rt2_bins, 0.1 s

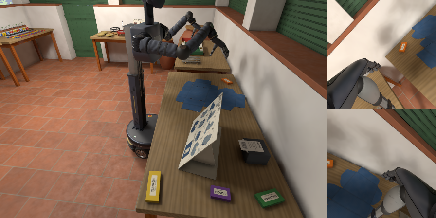R 610 21 346, 0 0 -100, 100 0 0, 96, tips 15 -12 123, 21 106 124, 4 106 125, -13 107 122, -28 104 102. L 354 498 356, 0 0 -100, -100 0 0, 96, tips 15 12 123, 21 -106 124, 4 -106 125, -13 -107 122, -28 -104 102. Base. Camera 666 -1380 780, -28 77 -57, 94 34 0

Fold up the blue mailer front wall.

0 128 128 128 128 128 128 0 128 128 128 128 128 128 128 128 128 128 128 128 128 128 128 128 128 128 128 128 128 28 128 128 128 126 128 128 128 153 118 128 149 126 130 142 133 128 128 128
